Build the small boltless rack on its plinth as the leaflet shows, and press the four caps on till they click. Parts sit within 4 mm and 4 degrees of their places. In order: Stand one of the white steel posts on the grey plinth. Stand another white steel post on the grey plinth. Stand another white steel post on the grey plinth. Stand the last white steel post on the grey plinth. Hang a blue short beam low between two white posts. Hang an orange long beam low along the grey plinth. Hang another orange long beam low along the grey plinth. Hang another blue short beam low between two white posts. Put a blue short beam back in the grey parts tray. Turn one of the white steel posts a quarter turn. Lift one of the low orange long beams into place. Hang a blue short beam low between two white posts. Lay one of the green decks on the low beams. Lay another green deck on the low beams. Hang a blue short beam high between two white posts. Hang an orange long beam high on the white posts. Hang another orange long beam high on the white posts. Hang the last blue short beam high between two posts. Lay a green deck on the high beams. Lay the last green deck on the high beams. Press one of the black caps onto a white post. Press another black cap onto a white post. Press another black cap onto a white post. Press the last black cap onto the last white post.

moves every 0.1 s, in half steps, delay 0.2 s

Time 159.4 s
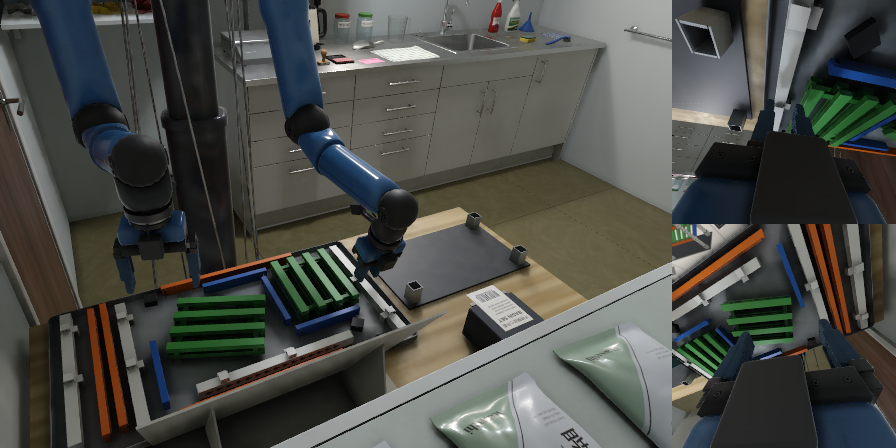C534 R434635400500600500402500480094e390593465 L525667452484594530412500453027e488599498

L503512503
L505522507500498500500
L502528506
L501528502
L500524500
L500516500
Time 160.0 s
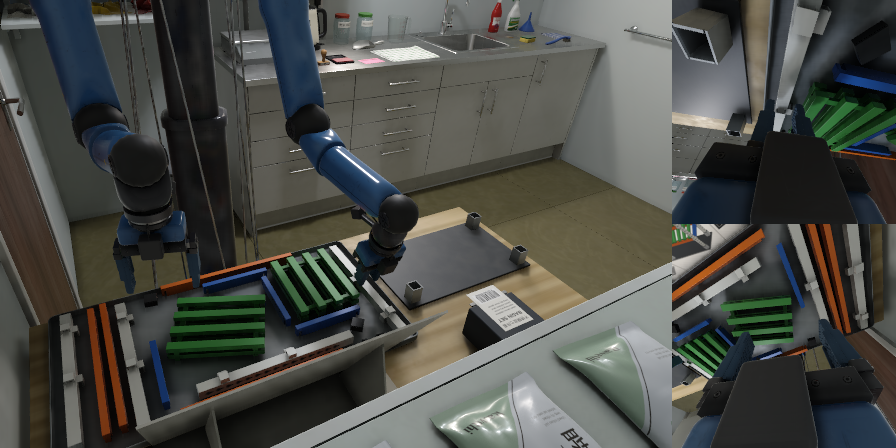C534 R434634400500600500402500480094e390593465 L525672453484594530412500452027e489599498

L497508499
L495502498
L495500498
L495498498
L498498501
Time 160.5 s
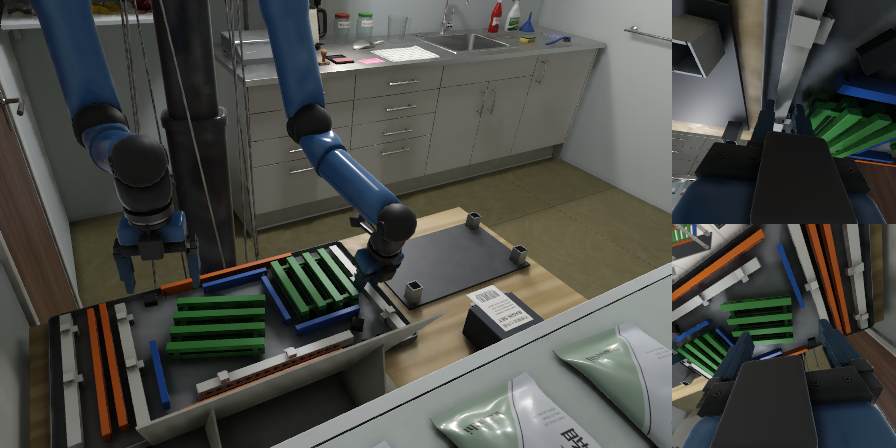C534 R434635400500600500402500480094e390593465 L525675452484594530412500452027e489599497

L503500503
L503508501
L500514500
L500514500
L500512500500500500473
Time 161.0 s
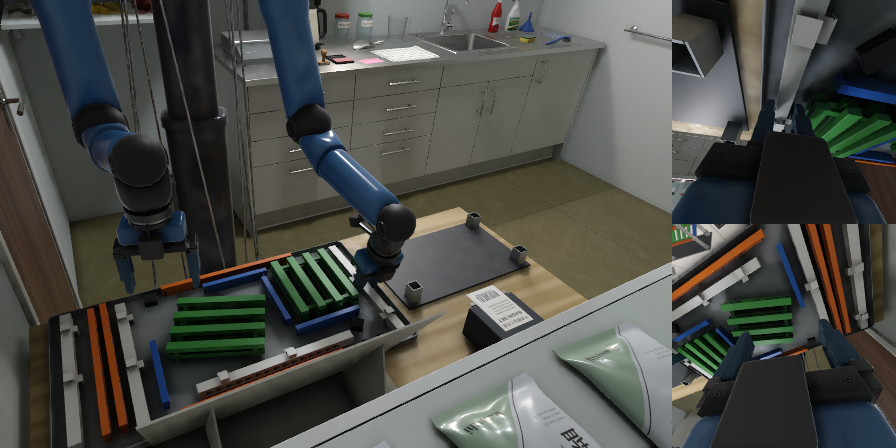C534 R434634400500600500402500480094e390593465 L525677452484594530412500452027e489599497

hold
hold
hold
hold
hold
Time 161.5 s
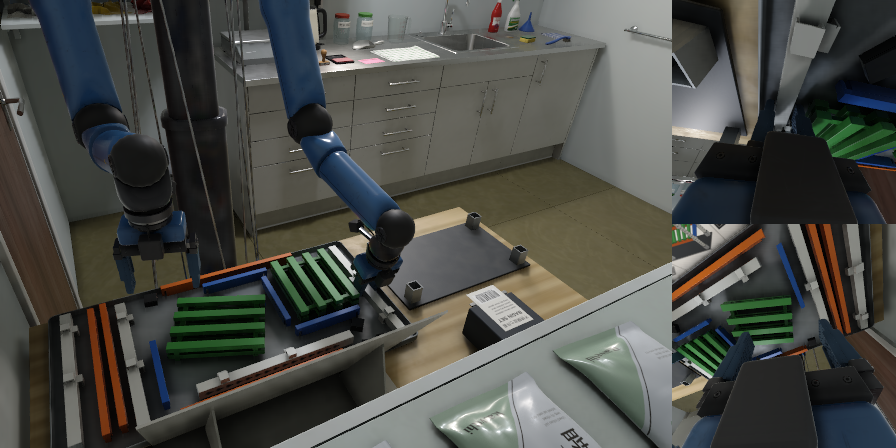C534 R434635400500600500402500480094e390593465 L525679452484594530412500452027e490598496

L501496502
L501480502
L500460500
L500438500498500501500
L507420502496500501500
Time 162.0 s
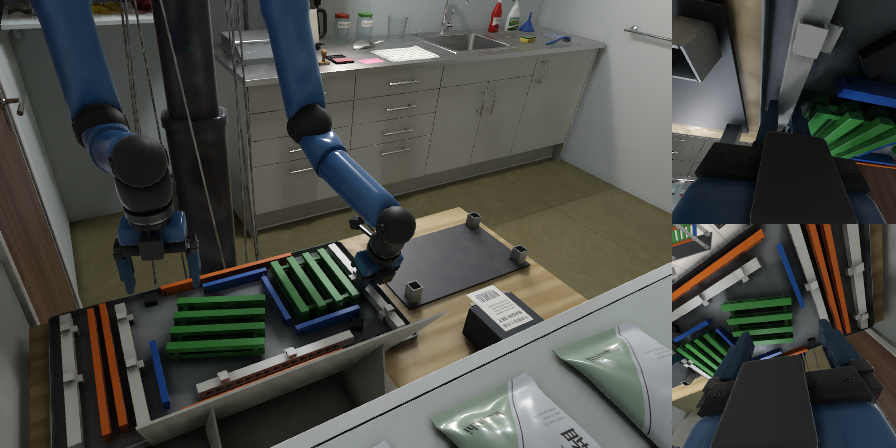C534 R434635400500600500402500480094e390593465 L525674452484594530412500452019e489599498

L538418505485498501500
L570426511472498504500
L592438519464498507500
L606446527460496508500
L614454531456496503500
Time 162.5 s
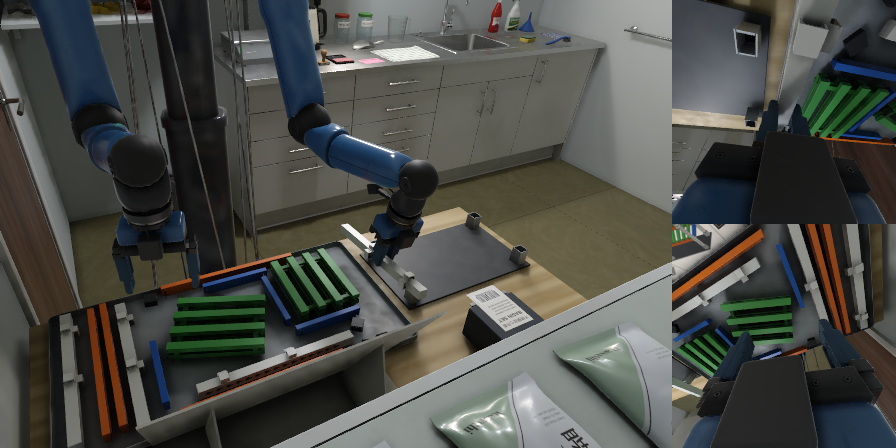C534 R433635400500600500402500480094e390593465 L538655454481598511413488452019e492600503

L614460533454496498500
L616462532450496491500
L616462532446494486500
L617462534443494478500
L618462538441492473500
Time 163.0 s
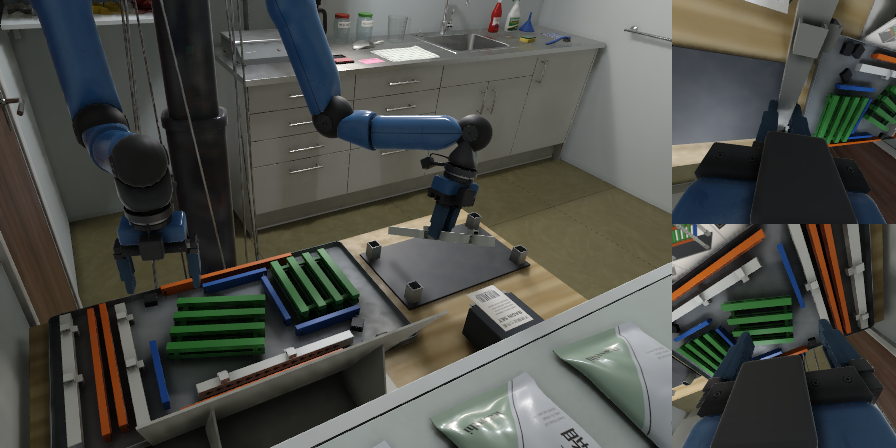C534 R434635400500600500402500480094e390593465 L570643463484592465414470459019e505597511

L621458541443490466500
L620458543446488462500
L620458548451484458500
L615460552456480456500
L604466551465478457500
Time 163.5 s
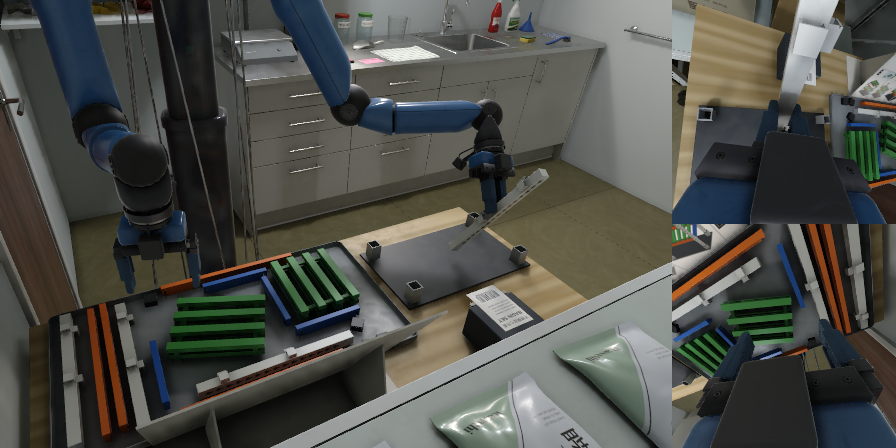C534 R434634400500600500402500480094e390593465 L600634473511566425409477466019e512594521

L589474546475478462500
L565484532485484471500
L539492520493488481500
L518498508497492491500
hold
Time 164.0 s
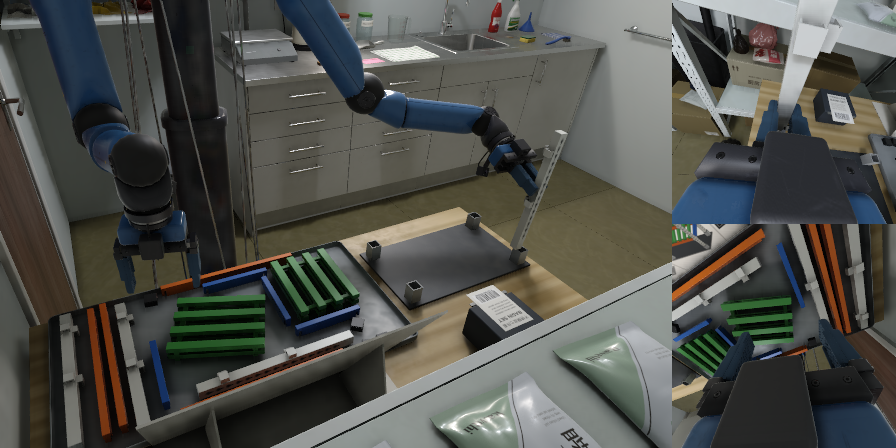C534 R434634400500600500402500480094e390593465 L625626485543535417412499453019e521589528

L499498498500500500500
hold
hold
L497500499
hold
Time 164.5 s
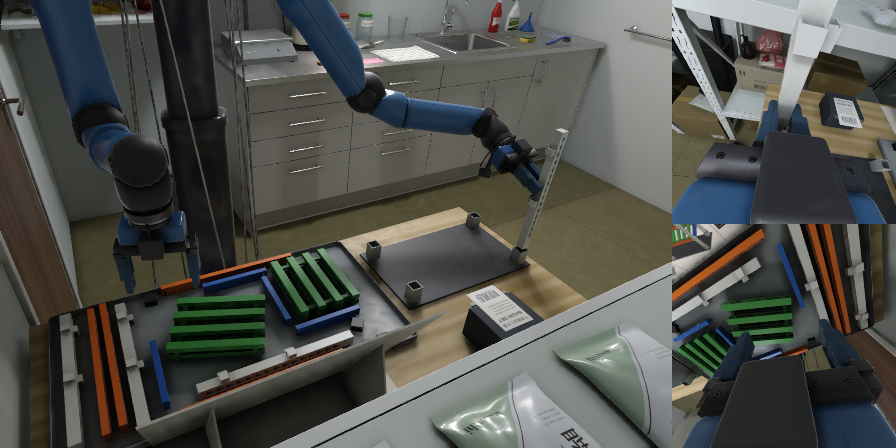C534 R434635400500600500402500480094e390593465 L625627485545534417412500452019e521589528

hold
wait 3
L498496501
hold
hold
hold
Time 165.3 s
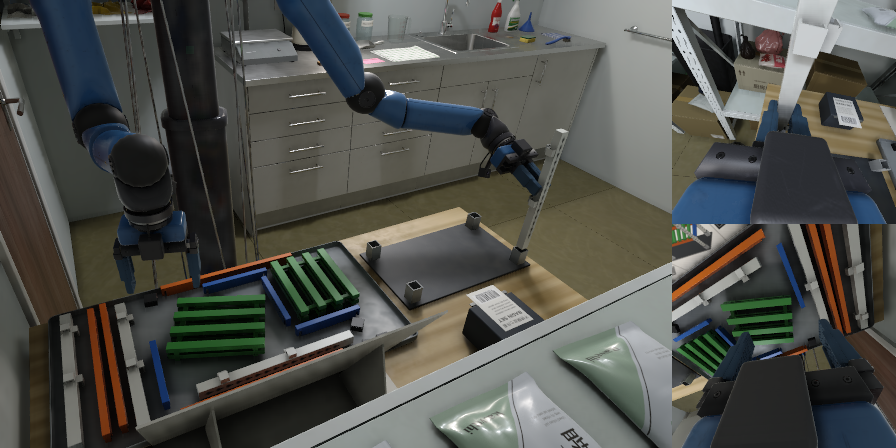C534 R434634400500600500402500480094e390593465 L625627485545535417412499452019e521589528

L498500501499500498500
L498502501
L498504501499500498500
L499506503
L501510502
L500512500
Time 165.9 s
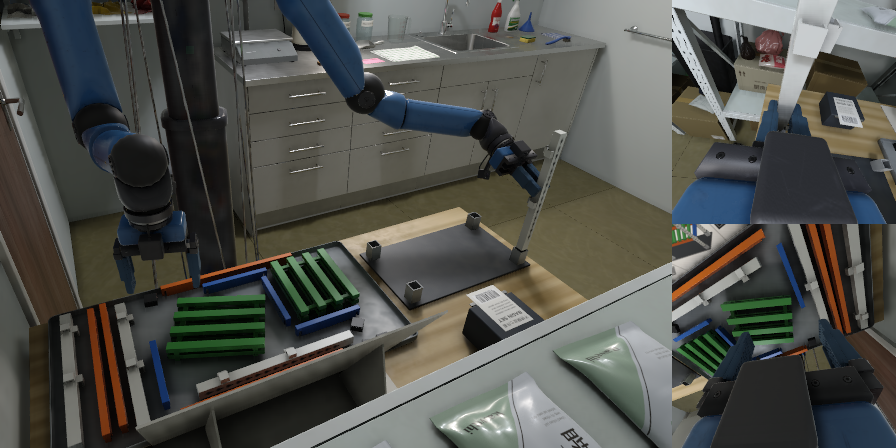C534 R434635400500600500402500480094e390593465 L625628485545534417412500452019e521589528

L498518501
L499524498
L500526500
L500524500
L500520500
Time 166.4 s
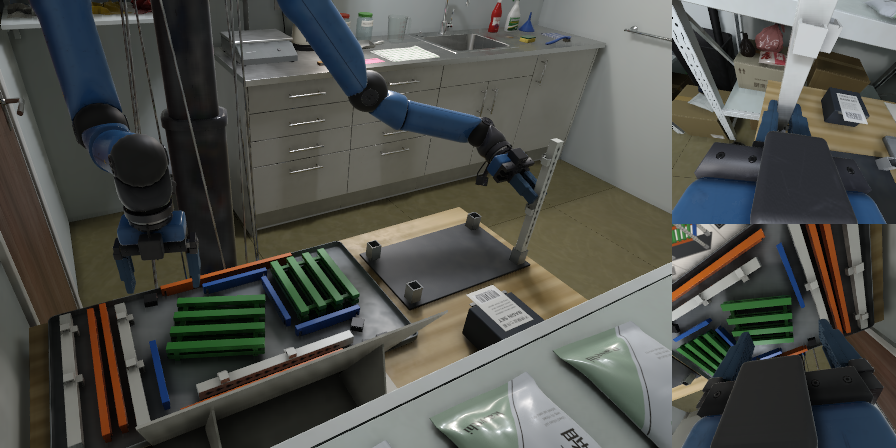C534 R434634400500600500402500480094e390593465 L625634485545534417412500452019e523588528

L500516500
L500510500
L500504500
hold
hold
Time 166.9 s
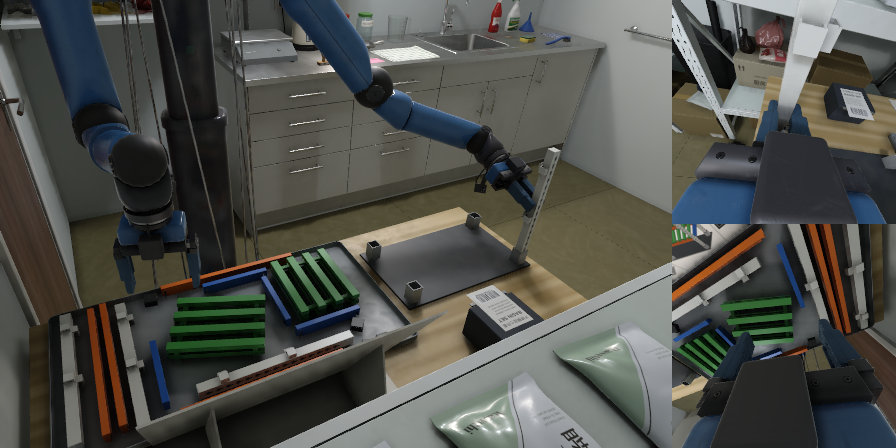C534 R434634400500600500402500480094e390593465 L625638485545534417412500452019e526586529

hold
hold
hold
L499500498500500500510
hold
L498498501
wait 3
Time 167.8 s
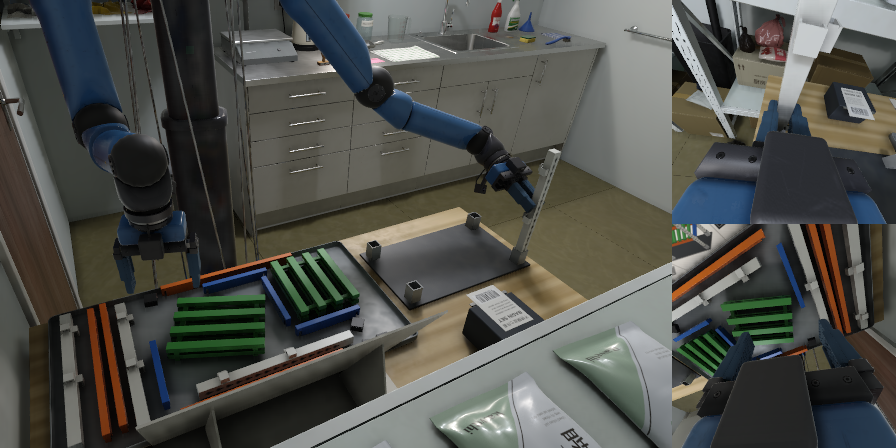C534 R434634400500600500402500480094e390593465 L625638485545534417412500452025e526586529

R492498496499506498500 L493498511
R478494493499516496500 L484494527
R458490485495530493500 L473490544
R440486477494544489500 L464488554500502500500
R424484472493556486500 L447494541504504505500
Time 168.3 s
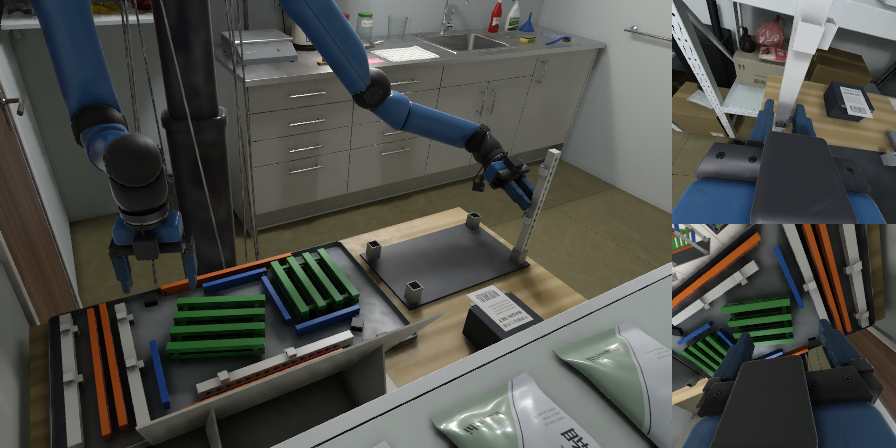C534 R431634399502600499401502488094e387594465 L623637489545534417412500452029e521589531

R416480469491564482500 L421508510510508516500
R414480468489566481500 L400522477517510524500
R413480466489568481500 L387530454522510530500
R416482467491566480500 L382532441524508532497
R418480468491566480500 L379532436524506530500
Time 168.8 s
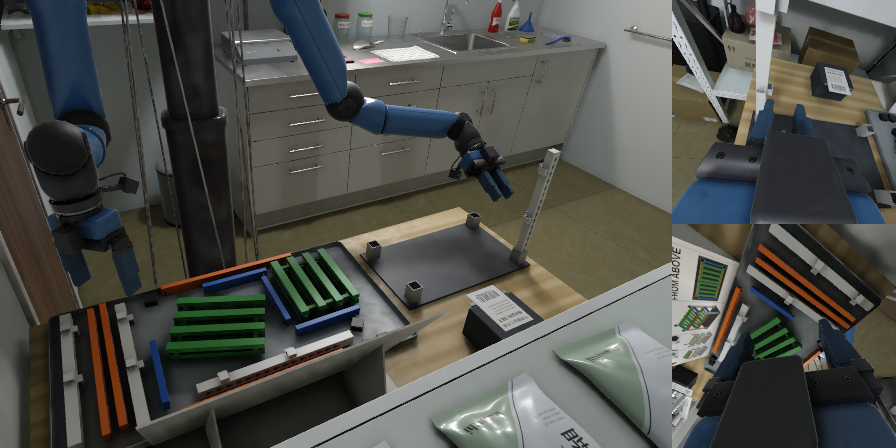C534 R412629392513598488408517537094e377598469 L606639494537545418410494456029e507597530

R426480472489562481500 L377532436524504530500
R433482475489556483500 L377530436525504527500
R446484481491544486500 L377528438524504525500
R464490488494530489500 L377528438525502523500
R482494492496518495500 L378526440527502520500
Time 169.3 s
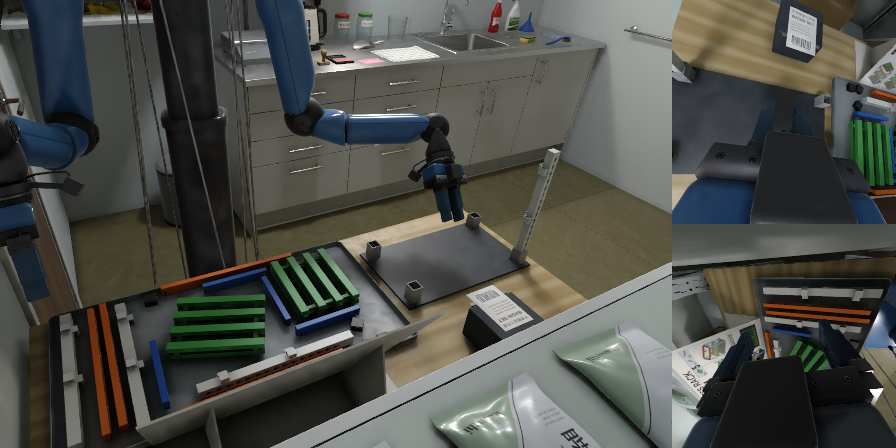C534 R390624384518593469450536578094e368601475 L573647478517570431412480457026e483604524

R492498496 L379526442526502518500
L382524445524502514500
R500500500500500500500 L388520449524502513500
L393516452521502510500
L396516453517502506500
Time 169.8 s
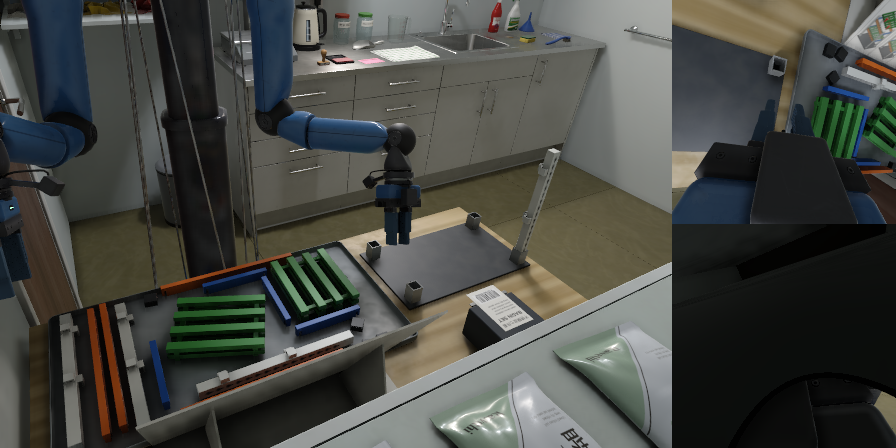C534 R385623382517591463464541584094e367601476 L539654462503587451416476452026e466605526

L399514456515502505500
L401514457514504503500
L403512457513504502500
L404512458511504500500
L404510458510504498500
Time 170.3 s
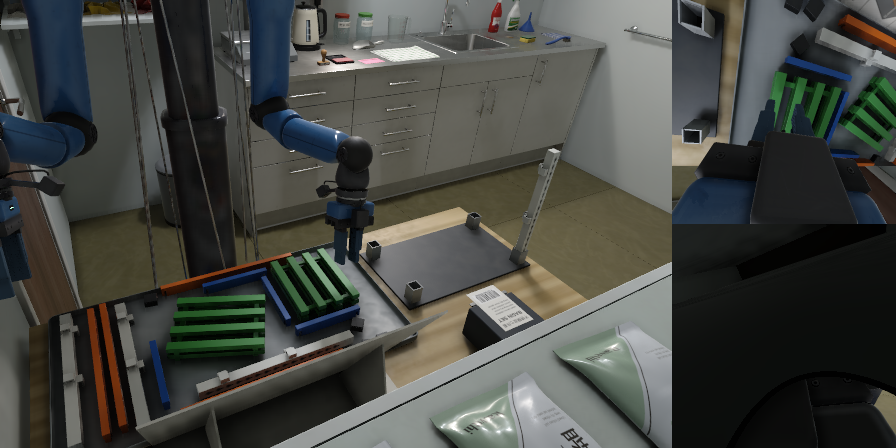C534 R385623382517591463464541584094e367601476 L508659449498595468416482449026e464605533

L403510457508502497500
L401508455505502496500
L398506454504504494500
L394506454504504492500
L388506451501502491500
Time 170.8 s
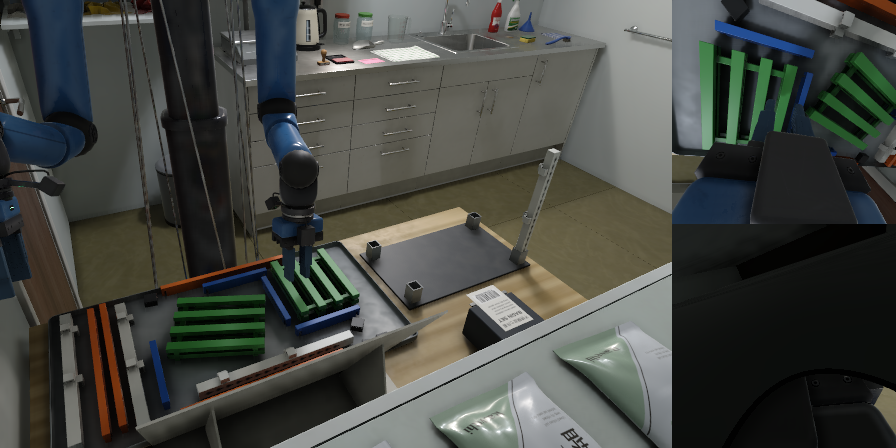C534 R385623382517591463464541584094e367601476 L484661439501597476414488449026e468605531

L383506449498502490500
L378504447497502491500
L374502446492502490500
L374500446490502491500
L374500446488502490500
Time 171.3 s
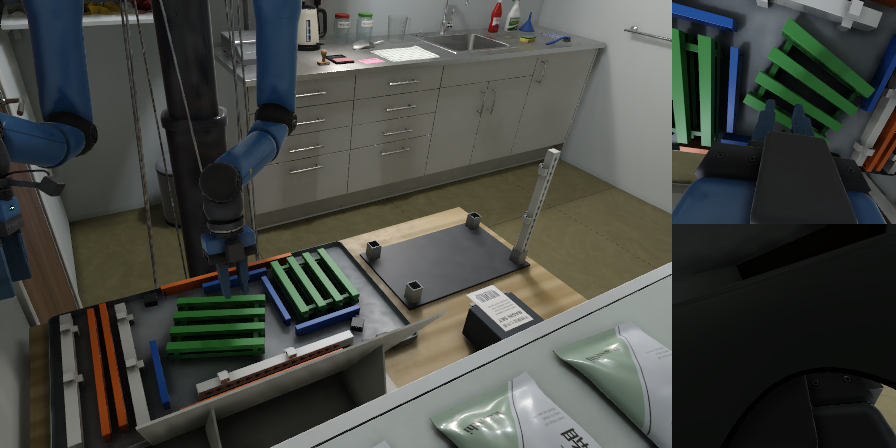C534 R385623382517591463464541584094e367601476 L450663425512596475413498451026e465605514

L376500445485502488500
L381500450481502490500
L392502454480502492500
L417510466485504493500
L448518481490504497500
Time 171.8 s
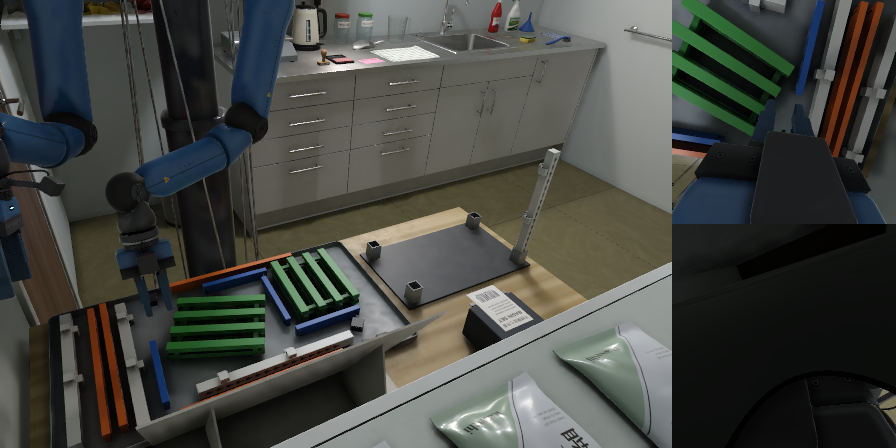C534 R385623382517591463464541584094e367601476 L417664411522590462412501452026e448598496

L476518492496502499500
hold
hold
hold
L500500500
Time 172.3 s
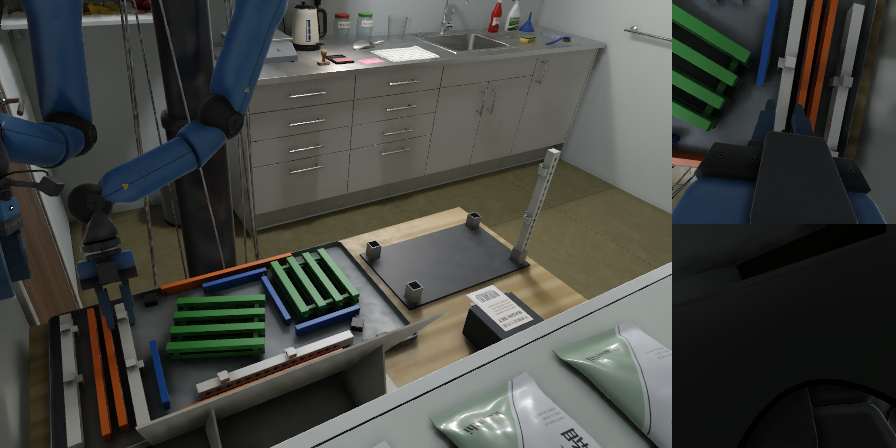C534 R385623382517591463464541584094e367601476 L407667407524586456412501453026e442595492

hold
hold
hold
hold
hold
hold
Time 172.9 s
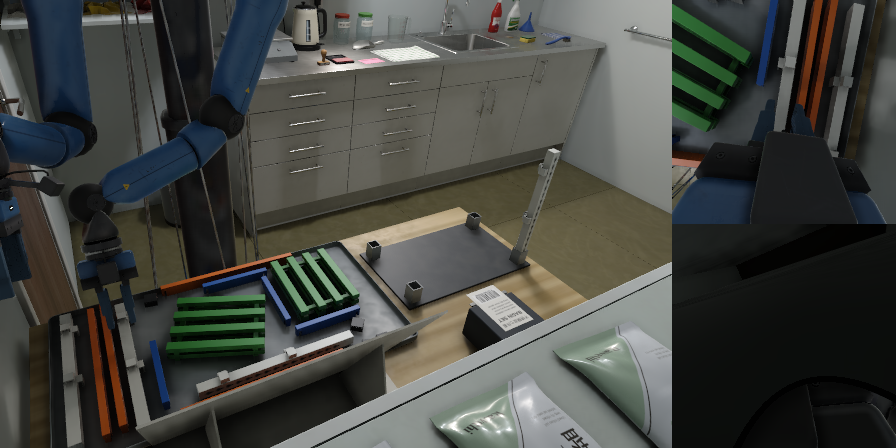C534 R385623382517591463464541584094e367601476 L407667407524587456412500453026e442595492

L500502500
hold
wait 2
L502508499
L502518499498500501500
L502524499
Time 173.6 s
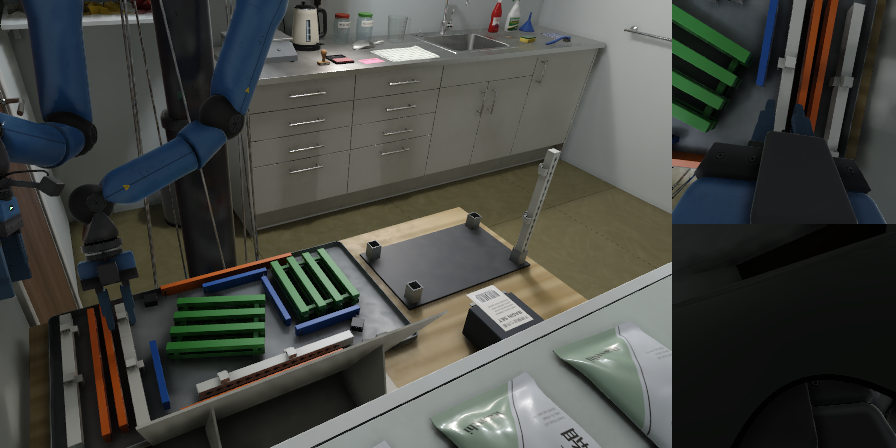C534 R385623382517591463464541584094e367601476 L407667407524587456412500453026e442595492

L500526500
L498530501
L498532501
L501528502
L500518500500500500474
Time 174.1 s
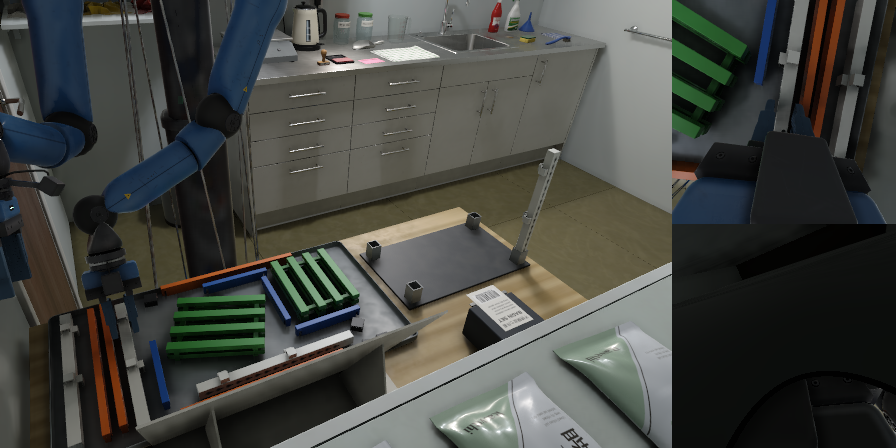C534 R385623382517591463464541584094e367601476 L407674407524586455412500453026e441594490

L500508500
hold
hold
hold
hold
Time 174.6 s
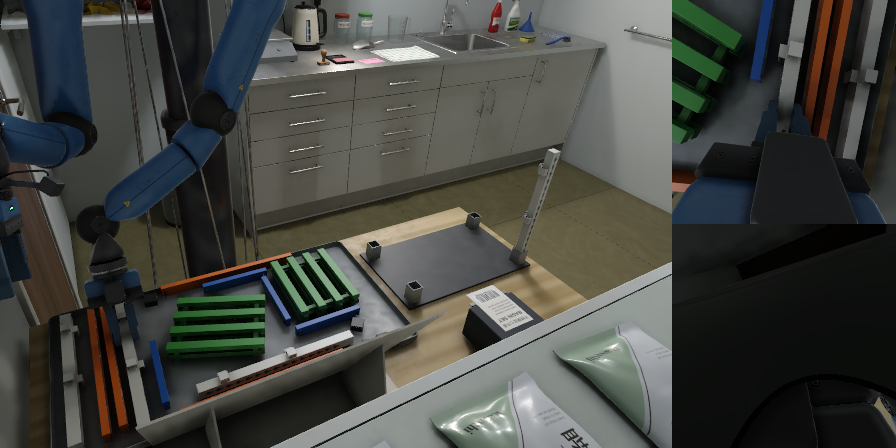C534 R385623382517591463464541584094e367601476 L407678407524586455412500453020e439592488

L500496500
L500480500
L500458500
L500436500
L501420497499498503500
L507416491498496513500
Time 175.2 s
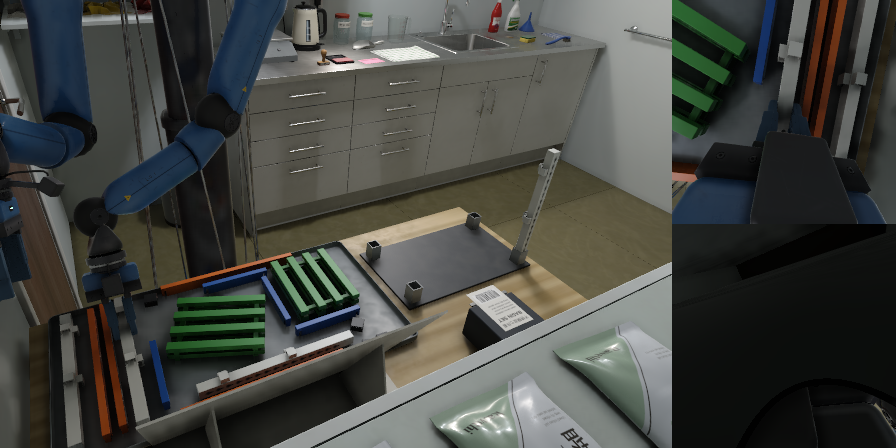C534 R385623382517591463464541584094e367601476 L407672407523587456412500453019e441594490

L516420486501494527500
L527420475507488542500
L534416466511484553500
L537414461517482558500
L539414460523482558500
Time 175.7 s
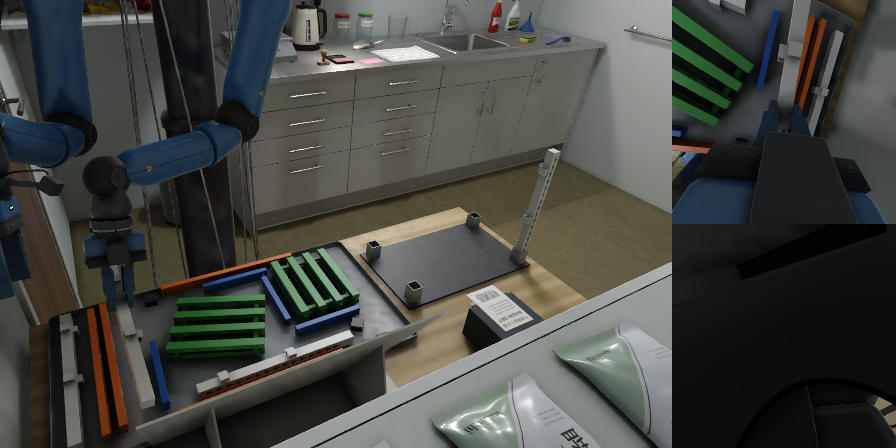C534 R385623382517591463464541584094e367601476 L412648402498592462420476445019e452598494

L536412459529480557500
L534410460531480557500
L534406460531480557500
L535404462531478555500
L535400462533478554500
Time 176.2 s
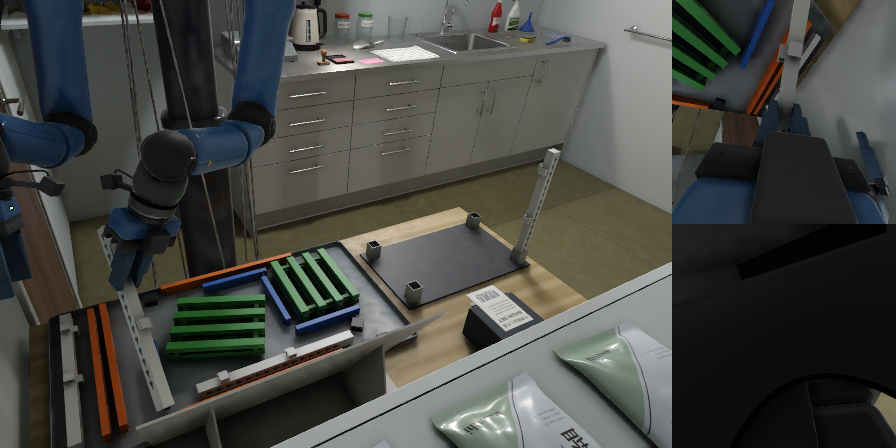C534 R385623382517591463464541584094e367601476 L421627392457588481447459426019e460594482

L533398462534480553500
L529406468531482548500
L524420472525484540500
L518442480517488530500
L512460487511494519500
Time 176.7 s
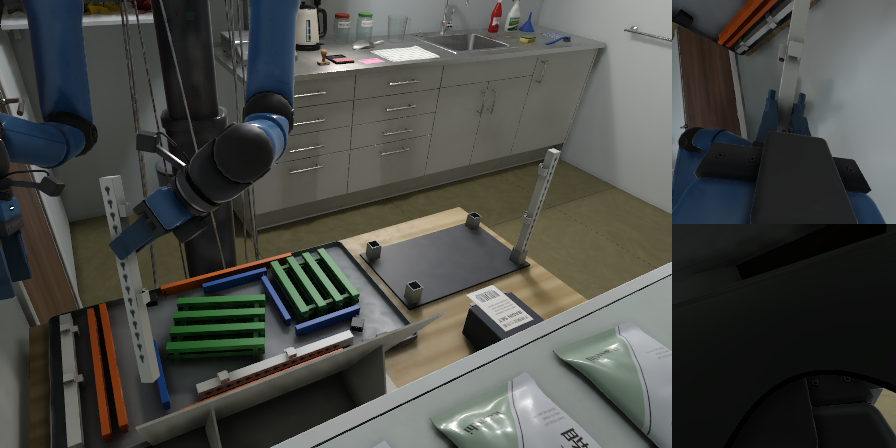C534 R385623382517591463464541584094e367601476 L429601383422562494482468407019e471583465

L504480494506496511500
hold
hold
hold
hold
